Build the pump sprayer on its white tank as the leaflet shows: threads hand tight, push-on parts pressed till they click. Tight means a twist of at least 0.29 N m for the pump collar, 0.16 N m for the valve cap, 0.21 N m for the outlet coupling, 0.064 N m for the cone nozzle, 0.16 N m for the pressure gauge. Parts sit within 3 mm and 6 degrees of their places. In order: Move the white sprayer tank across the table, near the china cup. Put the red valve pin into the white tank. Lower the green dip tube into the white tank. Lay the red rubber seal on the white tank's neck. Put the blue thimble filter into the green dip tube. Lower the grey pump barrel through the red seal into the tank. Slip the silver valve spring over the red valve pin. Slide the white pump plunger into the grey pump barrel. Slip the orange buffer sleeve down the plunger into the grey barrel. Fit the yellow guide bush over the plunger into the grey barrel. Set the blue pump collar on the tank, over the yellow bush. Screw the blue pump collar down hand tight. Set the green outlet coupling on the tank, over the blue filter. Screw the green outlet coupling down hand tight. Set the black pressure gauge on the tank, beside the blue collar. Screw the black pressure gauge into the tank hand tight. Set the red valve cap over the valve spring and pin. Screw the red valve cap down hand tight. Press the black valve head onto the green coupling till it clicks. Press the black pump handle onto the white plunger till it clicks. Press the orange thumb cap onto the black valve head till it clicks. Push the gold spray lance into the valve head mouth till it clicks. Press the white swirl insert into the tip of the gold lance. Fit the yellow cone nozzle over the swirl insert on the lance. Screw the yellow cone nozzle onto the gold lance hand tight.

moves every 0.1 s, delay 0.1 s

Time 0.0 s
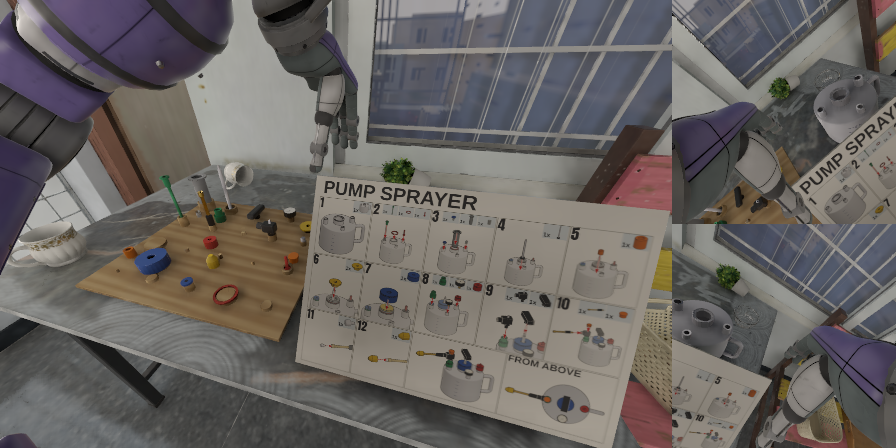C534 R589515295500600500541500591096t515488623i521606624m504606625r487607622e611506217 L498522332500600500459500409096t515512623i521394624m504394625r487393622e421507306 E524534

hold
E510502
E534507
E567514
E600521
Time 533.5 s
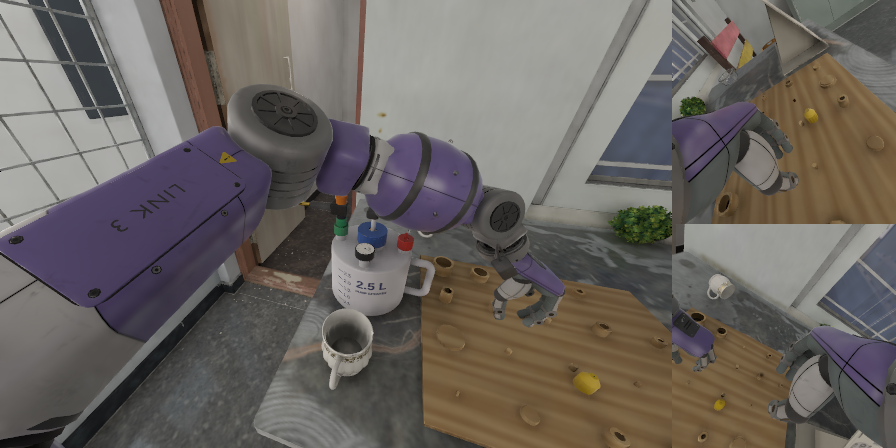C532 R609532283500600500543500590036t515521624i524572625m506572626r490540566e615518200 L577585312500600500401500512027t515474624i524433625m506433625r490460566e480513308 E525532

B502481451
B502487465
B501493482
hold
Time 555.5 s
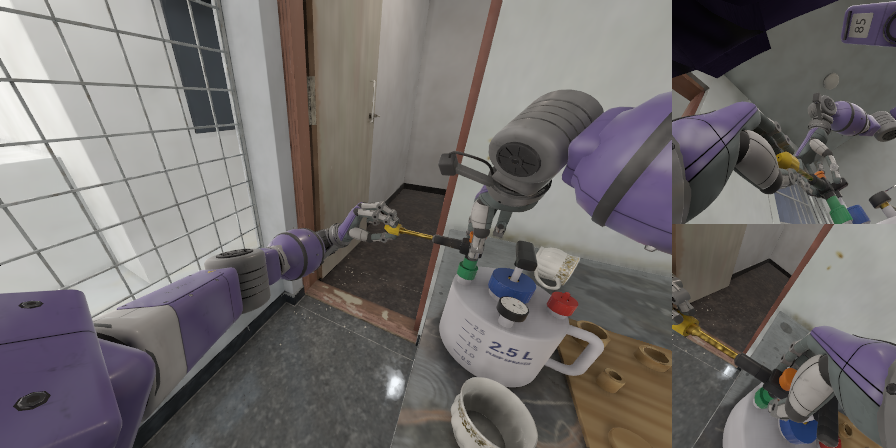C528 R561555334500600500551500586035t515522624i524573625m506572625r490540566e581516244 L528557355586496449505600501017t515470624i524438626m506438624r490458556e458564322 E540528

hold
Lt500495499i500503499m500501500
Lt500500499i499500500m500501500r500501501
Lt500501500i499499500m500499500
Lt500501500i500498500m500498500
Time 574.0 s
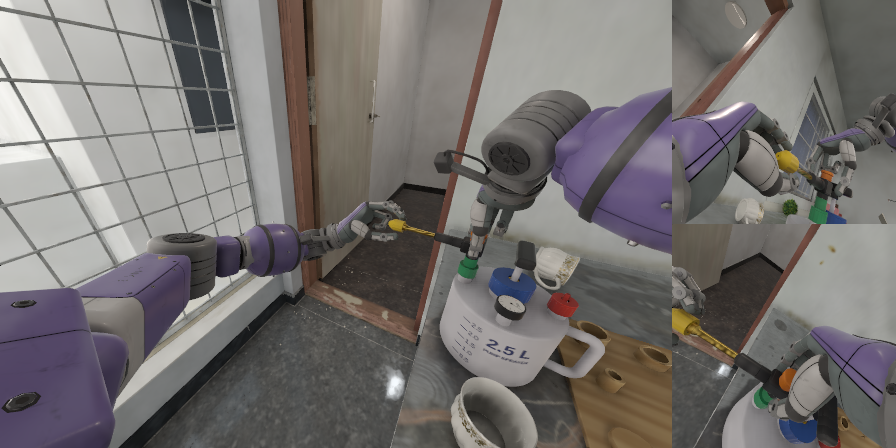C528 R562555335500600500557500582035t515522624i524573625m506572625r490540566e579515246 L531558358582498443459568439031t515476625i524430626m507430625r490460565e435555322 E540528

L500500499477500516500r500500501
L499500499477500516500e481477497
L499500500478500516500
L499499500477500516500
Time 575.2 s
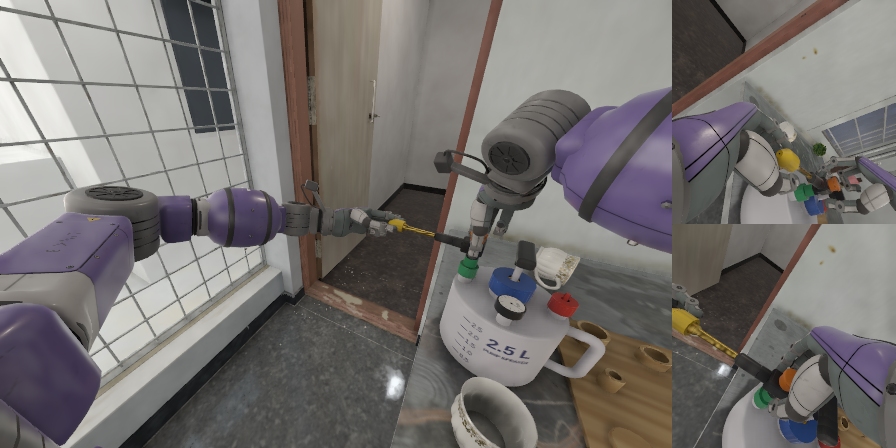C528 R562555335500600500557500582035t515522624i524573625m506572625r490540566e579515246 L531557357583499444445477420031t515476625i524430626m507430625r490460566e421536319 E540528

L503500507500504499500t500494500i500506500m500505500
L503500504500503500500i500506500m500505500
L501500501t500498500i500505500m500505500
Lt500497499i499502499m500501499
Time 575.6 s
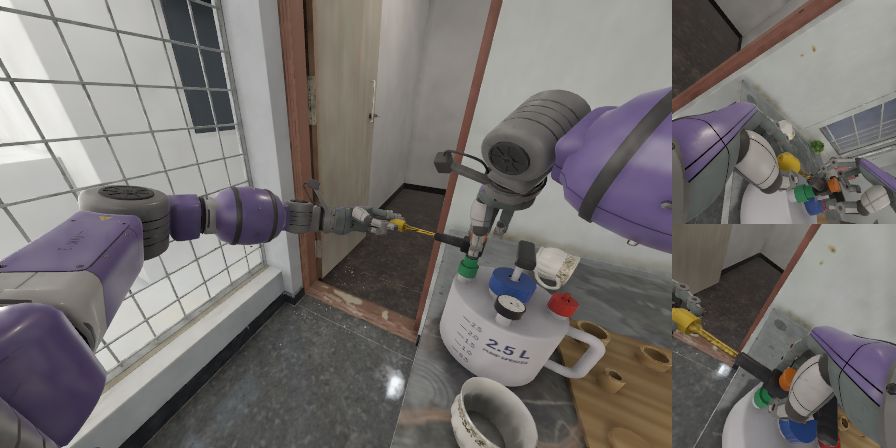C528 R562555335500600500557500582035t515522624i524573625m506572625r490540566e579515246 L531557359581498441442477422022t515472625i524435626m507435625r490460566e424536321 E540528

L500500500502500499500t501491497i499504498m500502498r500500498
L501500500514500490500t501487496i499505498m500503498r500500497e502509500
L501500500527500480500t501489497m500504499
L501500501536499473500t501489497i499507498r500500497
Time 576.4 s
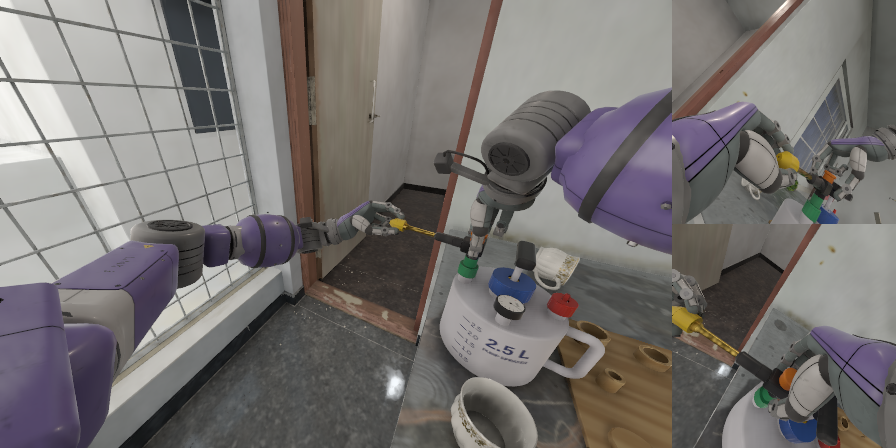C528 R562555335500600500557500582035t515522624i524573625m506572625r490540566e579515246 L532557359580500440455566439017t515469624i524437625m506437624r490460561e441556323 E540528

L501501500532499475500r500499497
L501501499520500485500
hold
Li499509497r500499498
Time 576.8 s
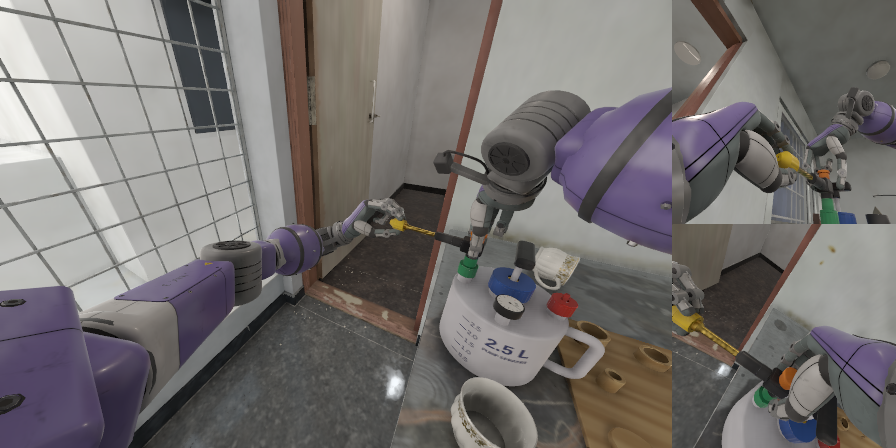C528 R562555335500600500557500582035t515522624i524573625m506572625r490540566e579515246 L532557359581499441480593470017t515469624i523437626m506437625r490459558e457560323 E540528

Lt500488496i499507497m500505498
Lt500491498i499506498m500503499r500499499
Lt500494498i500504499m500502499
Lt500498500i500501500m500501500
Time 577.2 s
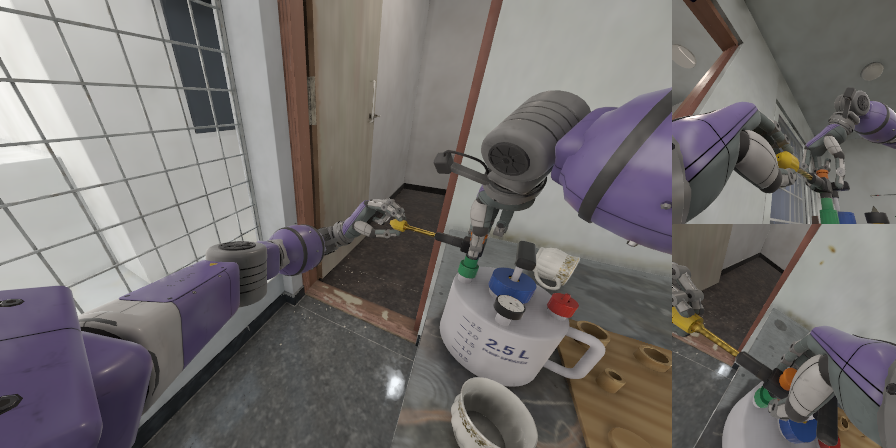C528 R562555335500600500557500582035t515522624i524573625m506572625r490540566e579515246 L532558359580499441480594471018t515470624i524437625m506437625r490458556e458561323 E540528

Lt501500500i500499500m500499500r500501501
Lt500501500m500499500
Lt500501500i500498500m500498500
Lt500502500i500498500m500497500
L500500500498500501500t500505500i500494500m500495500r500500502
L500500500491500506500i500496500r500501505e480494502
L499500501484500512500r500501506
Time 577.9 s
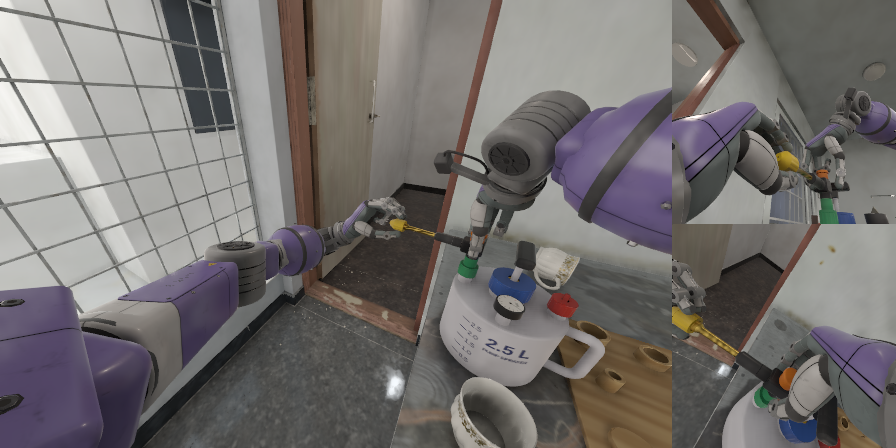C528 R562555335500600500557500582035t515522624i524573625m506572625r490540566e579515246 L532557359580498440476591465029t515475624i524431625m506431625r490459559e454559323 E540528

L499500501477500517500r500501506
L499500500473500520500
L499500500471500522500r500500503
L499500500471501522500
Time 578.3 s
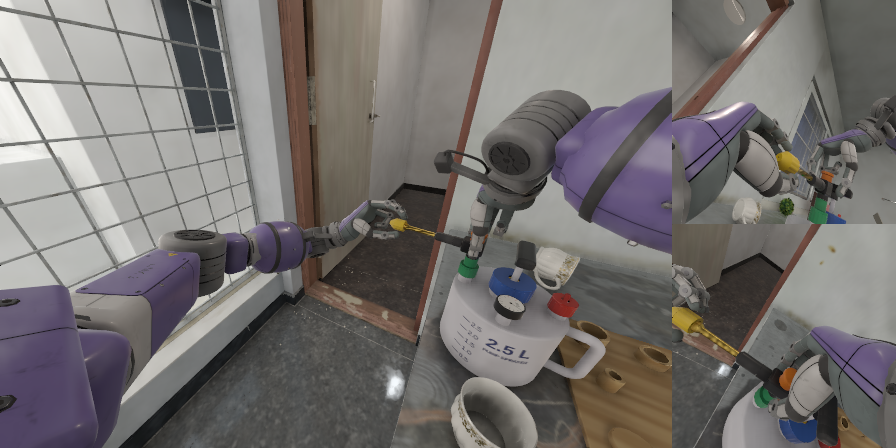C528 R562555335500600500557500582035t515522624i524573625m506572625r490540566e579515246 L532557359580498441456566439031t515476624i524430625m506430625r490460565e441555323 E540528

L499501500471501522500
L499500500471500522500
L498500500472500522500
L498499500473500521500
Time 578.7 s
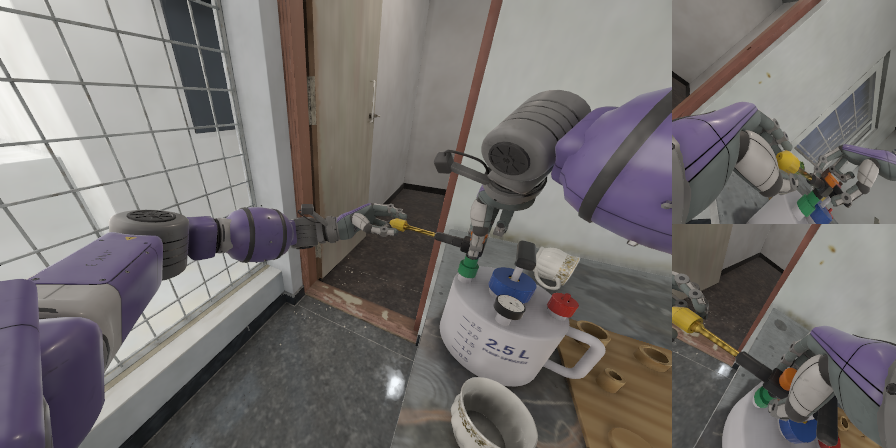C528 R562555335500600500557500582035t515522624i524573625m506572625r490540566e579515246 L532558359580498441442516420031t515476624i524430625m506430625r490460566e428546321 E540528

L499499500477500517500
L500500500483500513500
L500500500491500507500
hold
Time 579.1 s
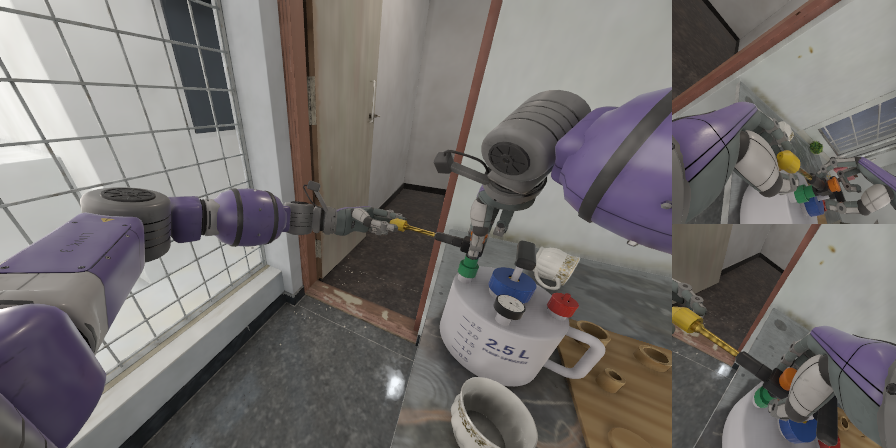C528 R562555335500600500557500582035t515522624i524573625m506572625r490540566e579515246 L532558359581498441442478421031t515476624i524430625m506430625r490460566e424537321 E540528

hold
L502500502501502500500t500499500i500501500
L503500504501503500500t500495500i500505500m500504500
L503500503500502500500i500505500
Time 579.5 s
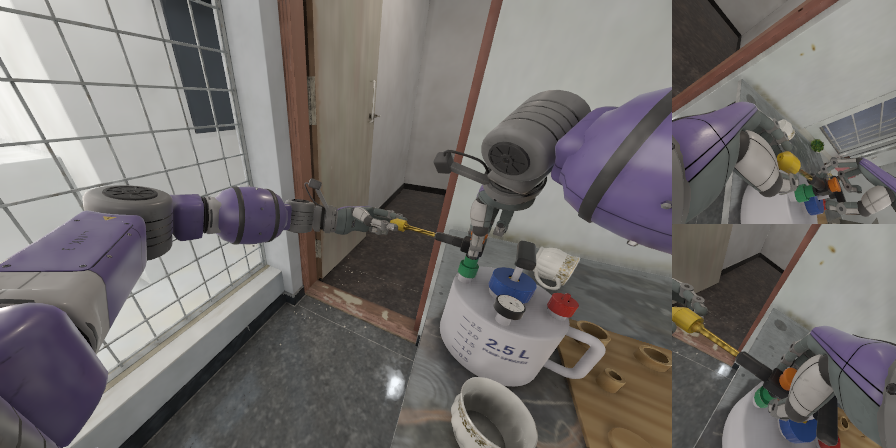C528 R562555335500600500557500582035t515522624i524573625m506572625r490540566e579515246 L532558360580499440441478422030t515476624i524431625m506431625r490460566e425536321 E540528

L501500501499501500500t500495500i500506500m500504500
Lt500502500m500504500
L500500500502500498500t501498499i500501499m500501500e502498501
L501500500514500489500t501492498i499503499m500502499r500500498
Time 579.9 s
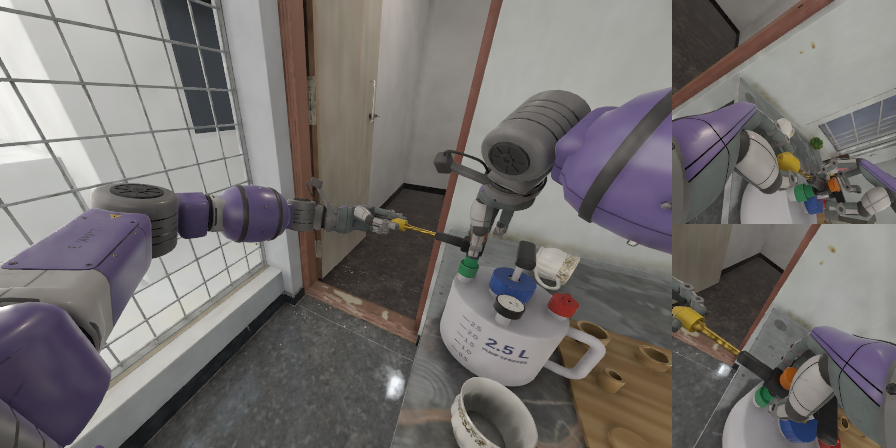C528 R562555335500600500557500582035t515522624i524573625m506572625r490540566e579515246 L532558360579498439440478423022t515473624i524437626m506436625r490460566e427536322 E540528

L501500500527500479500i499503499r500500497
L500501500535499472500i499504499
L501500500540499468500t500492498i499506498m500502499r500500497
L501500500542499466500t500491498m500503499r500500497
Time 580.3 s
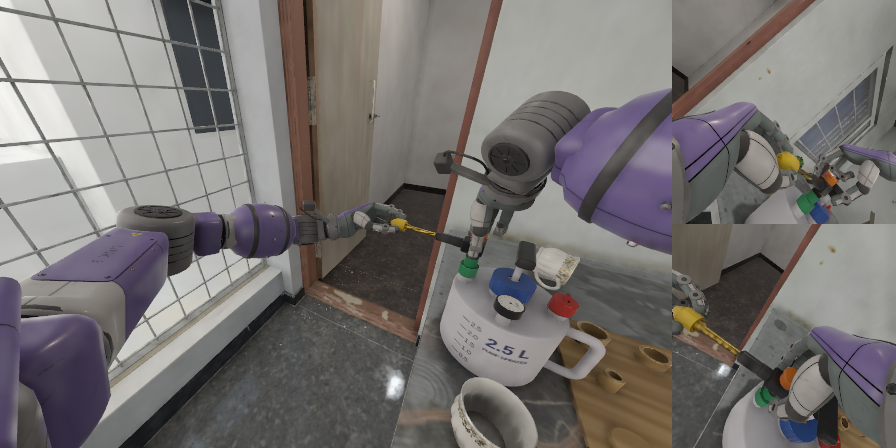C528 R562555335500600500557500582035t515522624i524573625m506572625r490540566e579515246 L533558360578499438441530425019t515470624i524436625m506436624r490460563e430544322 E540528

L501500500541498466500t501489497i499507498m500504498
L501501500534498472500t501487496m500505498r500499497
L501501500526499478500t502485496i499508498
L501500499521500483500m500505498r500499497
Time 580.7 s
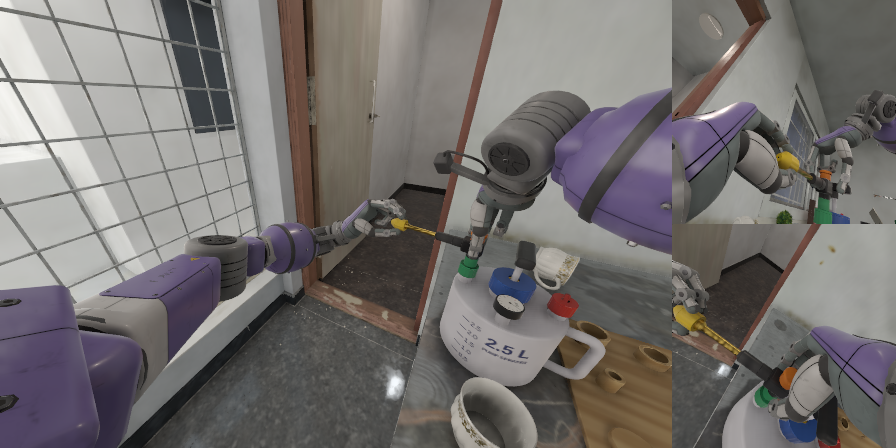C528 R562555335500600500557500582035t515522624i524573625m506572625r490540566e579515246 L533558360579498439473588462018t515470624i524437625m506437624r490459559e455560323 E540528

L500500499512501491500i499509497m500506498r500499497
Lt501486496
hold
hold
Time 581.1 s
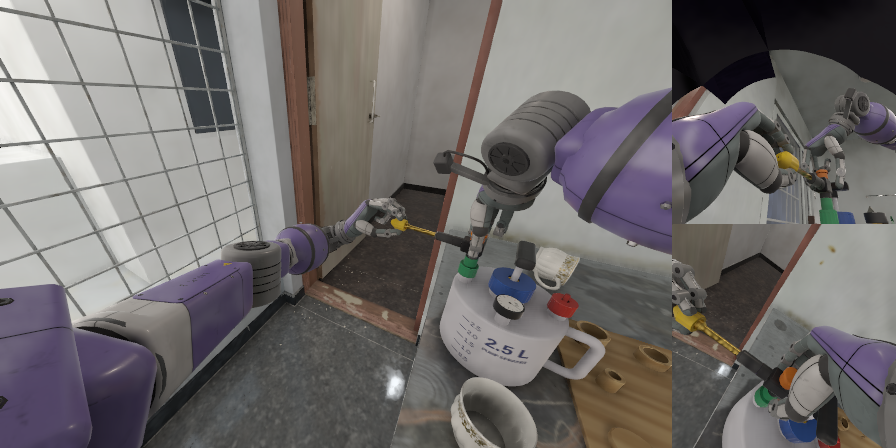C528 R562555335500600500557500582035t515522624i524573625m506572625r490540566e579515246 L533558360579498438479594471017t514469624i524437625m506437624r490458556e464560323 E540528

R501500501500502500500 L501500499500500499500t501490498i499506499m500504499r500499500
R501500502500503500500 Lt501498500i500501500m500501500r500499500
R500500502500504500500 L500500500500500500500t500501500i500499500m500499500r500501500
R501500502501504500500 Lt500501500i500498500m500499500r500501500
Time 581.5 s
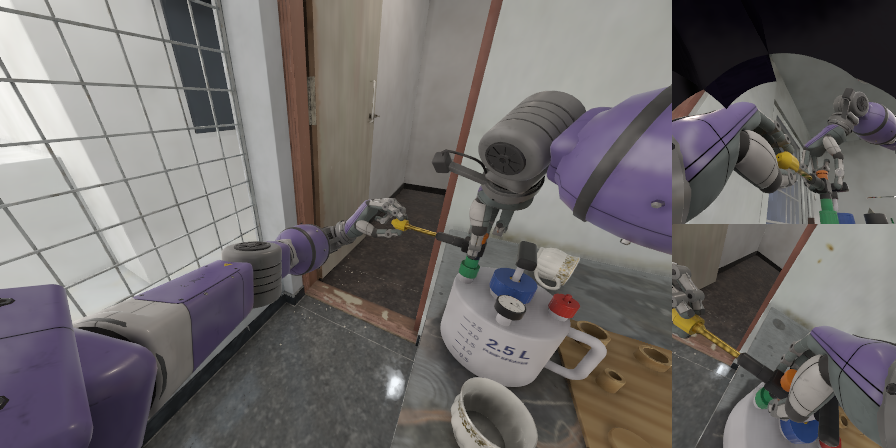C528 R562555336500600499559500581035t515522624i524573625m506572625r490540566e579515246 L533557360579498438480594471019t514470624i524437625m506436625r490457556e464561323 E540528

L500500500t500502500i500498500m500498500
L500500500498500502500t501502500i500498500m500497500
L500500501490500508500t501503500i500497500m500497500
L500500500482500514500i500497500r500500502e456491504
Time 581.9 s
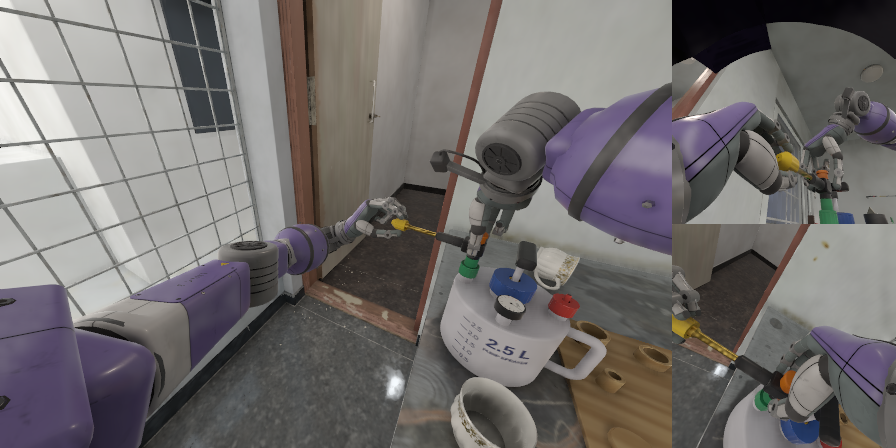C528 R562555336500600500561500579035t515522624i524573625m506572625r490540566e578515247 L533557360579498438475590465025t515473624i524434625m506433625r490458556e458560323 E540528

L499500500476500519500t500502500i500497500m500498500r500501505
L499500500468501526500t500502500i499498500r500502506
L499501500460501531500r500501506
L498501500457501534500r500500505
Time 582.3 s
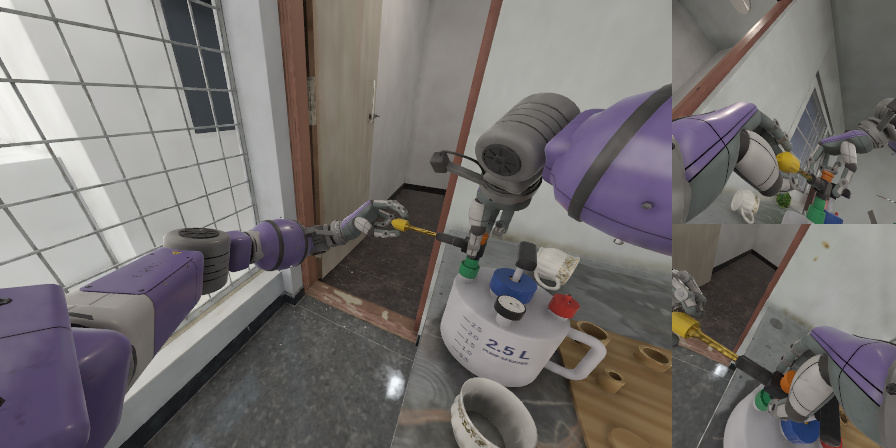C528 R562555336500600500561500579035t515522624i524573625m506572625r490540566e578516247 L533558360578498438451559436030t515475624i524431625m506431625r490460562e442555323 E540528

L498501500458501534500
L499500500463500530500
R500500500 L499500501472499523500e492469500
L499499502485499513500
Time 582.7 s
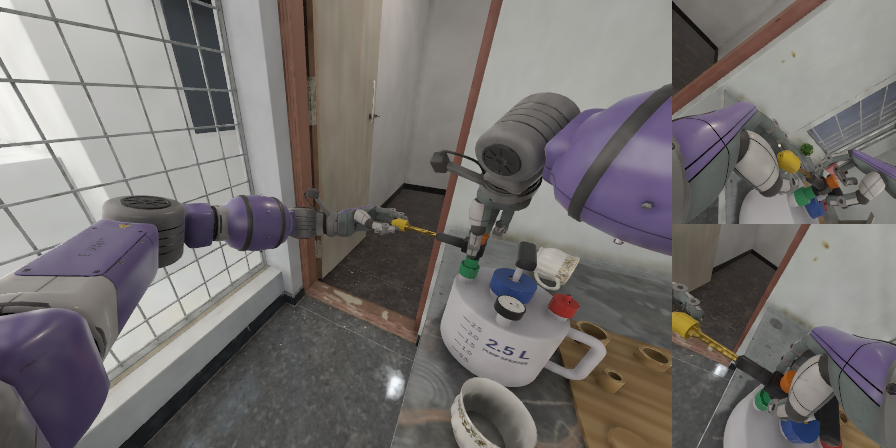C528 R562555336500600500561500579035t515522624i524573625m506572625r490540566e578516247 L533558360579498439439483423030t515476624i523431625m506431625r490459566e427537322 E540528

hold
hold
L500500500
Lt500496500i500504500m500503500
L503500501501502499500t500495500i500505500m500504500
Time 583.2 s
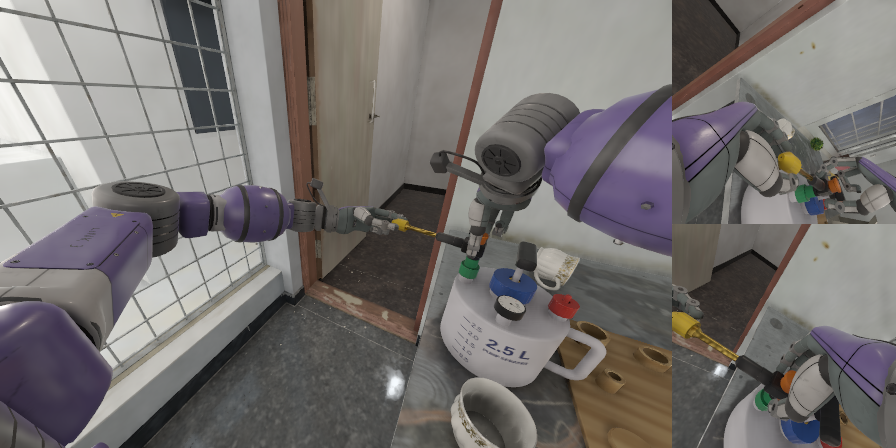C528 R562555336500600500561500579035t515522624i524573625m506572625r490540566e578516247 L532558360579498439440477423030t515476624i523431625m506431625r490459566e427535322 E540528

L504500502501503499500i500505500
L503500501500502500500t500496500i500505500m500504500
Lt501500500i500501500m500501501
L500500500t501493498i500503499m500501499
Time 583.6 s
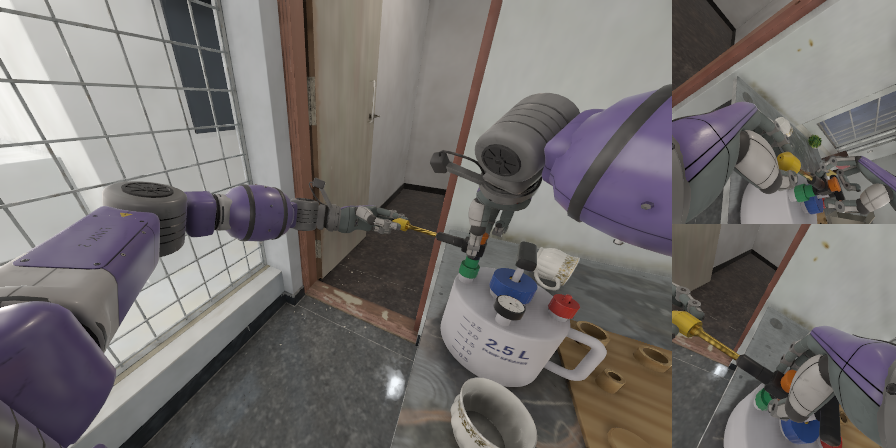C528 R562555336500600500561500579035t515522624i524573625m506572625r490540566e578516247 L533558361577498437438478425021t515472625i524436626m506436625r490459566e430536323 E540528

L500500500504500497500t502487496i499505498m500504498r500500497
L500500500516500487500t502483495i499508497m500506497
L500500500527500477500r500500497
L500500500535499470500t501486496i499510497r500500497
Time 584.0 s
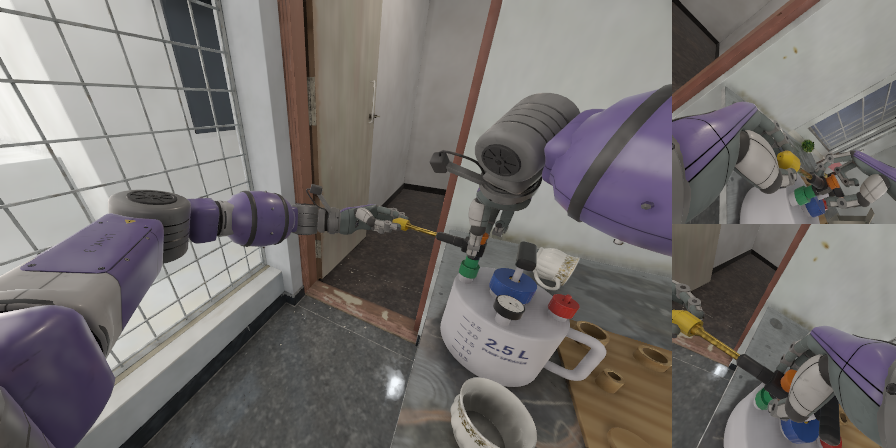C528 R562555336500600500561499579035t515522624i524573625m506572625r490540566e578516247 L534558361577499436436499423018t515469624i524436625m506437624r490459563e430539323 E540528

L500500500539498467500
L500500500541498465500r500499497e543533504
L500500500538499468500r500499497
L501500500527499477500
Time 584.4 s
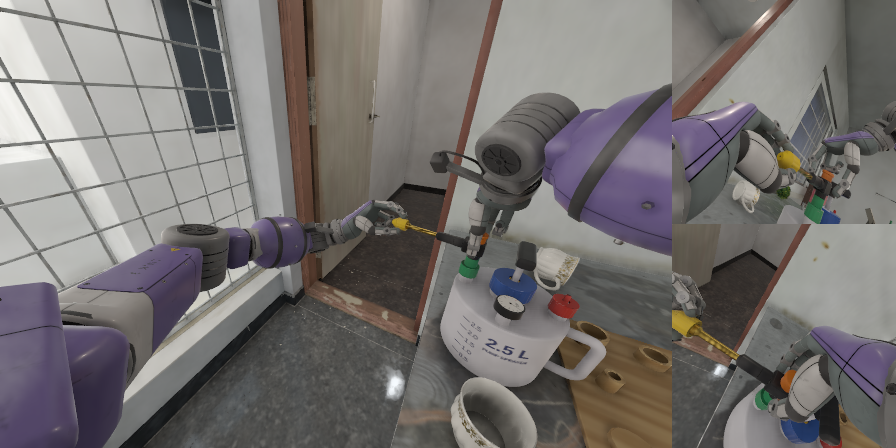C528 R562555336500600500561499579035t515522624i524573625m506572625r490540566e578515247 L534558361577499437454568443017t515469624i524436625m506437624r490459559e442553324 E540528

L500500500517500485500r500499497
L500499499513500488500
L501500500512500489500t502488497i498508498m500504499r500499498
L501500500511500491500t502490497m500503499
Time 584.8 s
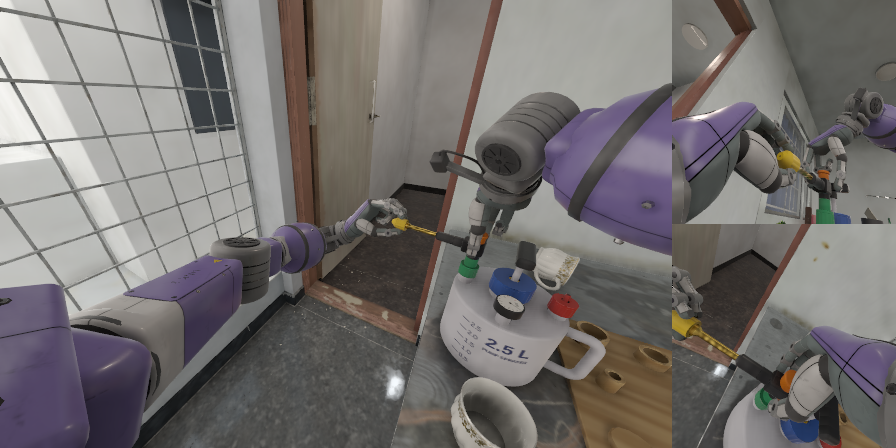C528 R562555336500600500561499579035t515522624i524573625m506572625r490540566e578515247 L534558361578498437473590464017t514469624i524436625m506437624r490457556e459559324 E540528

L501499499507501495500t502488497
L500500498502501498500t501486496i499510497m499504498e512500498
Lm499505498e497501501
Lt501488497i499509498m500503499
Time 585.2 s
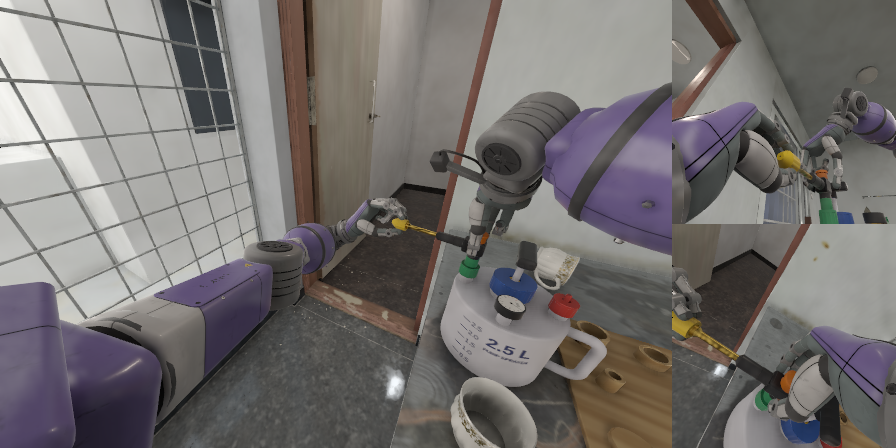C528 R562555336500600500561500579035t515522624i524573625m506572625r490540566e578515247 L534557360577498437479594472017t515469624i524436625m506438624r490457555e472560322 E540528

Lt502491498i498507498m500502500
Lt501493499i499505499m500501500
Lt500498499i500501499e505500499
Lt500500499i501499500m500500499
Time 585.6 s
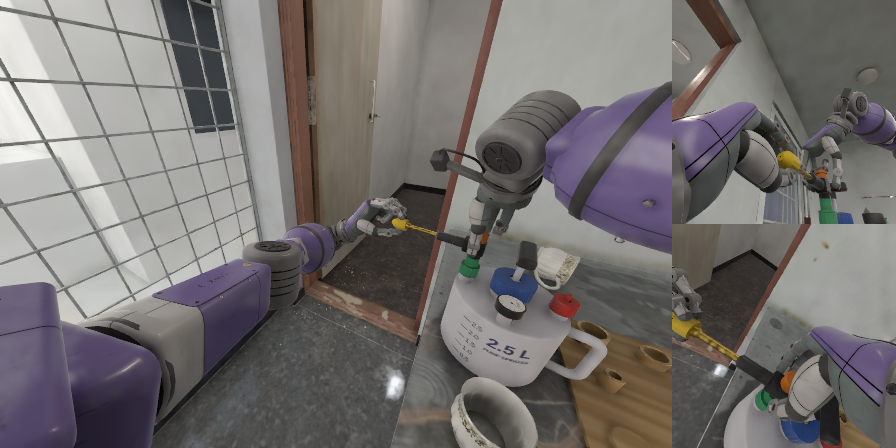C528 R562555336500600500561499579035t515522624i524573625m506572625r490540566e578515247 L533557360577498437479594472018t514470624i524436626m506437624r490457555e472560322 E540528

L501500500t500501500i500499500m500499500
Lt500501500i500498500m500498500
Lt500502500i500497500m500497500
L500500501499500501500t500503500i500496500m500496500
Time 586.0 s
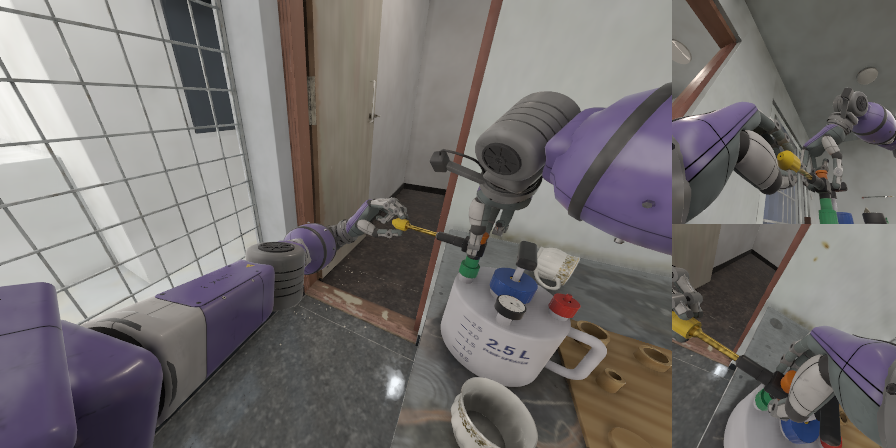C528 R562555336500600500561500579035t515522624i524573625m506572625r490540566e578515247 L534558360577498437479594472022t514471624i524434625m506436624r490457555e474560321 E540528

L500500501495500504500t500503500m500498500r500500501
L500500500491500508500t501503500m500498501r500502505
L498500500489500510500m500498501r500503506
L499500500488500510500i499500500m500498501r500502507
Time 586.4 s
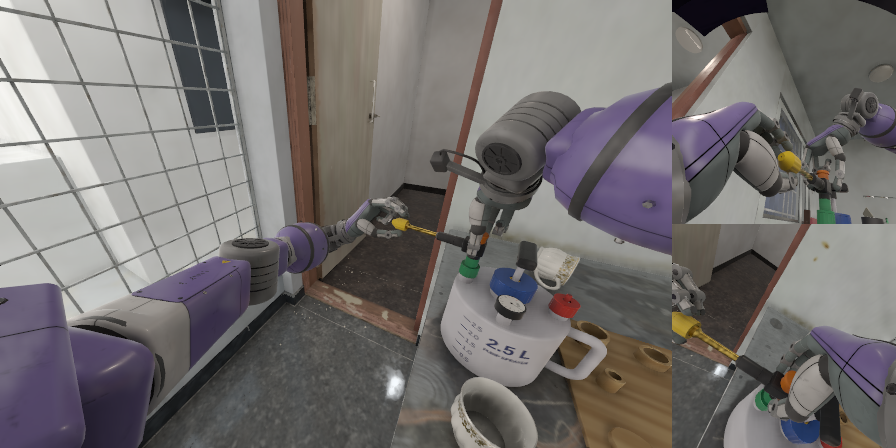C528 R562555336500600500561499579035t515522624i524573625m506572625r490540566e578515247 L534557360577498436472589464029t515475624i524430625m506433625r490459559e463559323 E540528

L500500500488500509500m500498500r500501505
L500500500481500516500r500500504
L500500501469501526500
L499500500461501533500
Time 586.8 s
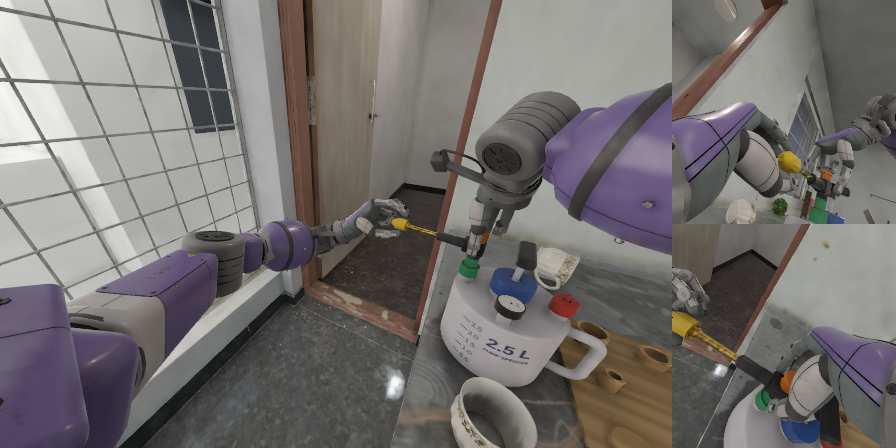C528 R562555336500600500561500579035t515522624i524573625m506572625r490540566e578515247 L534557360577498436454568442030t515475624i524430625m506430625r490460565e448556324 E540528

L499501500459501535500
L499501500462500533500e473461498
L499500501466500529500
L498500501477500520500
